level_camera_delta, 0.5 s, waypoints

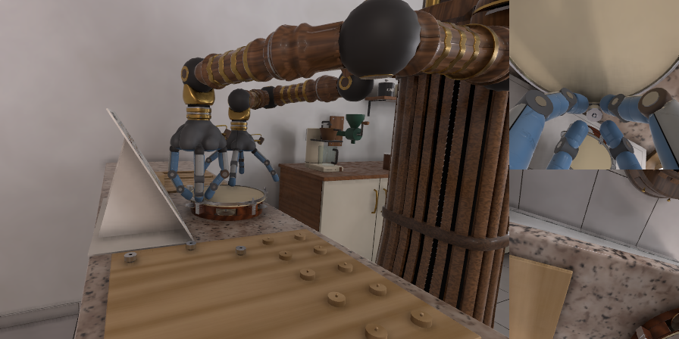R -55 212 1061, 0 100 -4, -7 -4 -100, 195, tips 0 -137 159, 138 0 162, 0 138 162, -138 0 162. L -134 180 731, 0 100 0, 98 0 21, 27, tips 0 23 179, 23 0 179, 0 -23 179, -23 0 179. Base. Camera 1121, 1 16 99, 100 -3 0

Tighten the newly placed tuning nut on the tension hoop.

R500503501504501500500t500499500i500500500m499495504r499500500 L500501501500390500501t500500500i500500500m500499501r500500500 B499500500
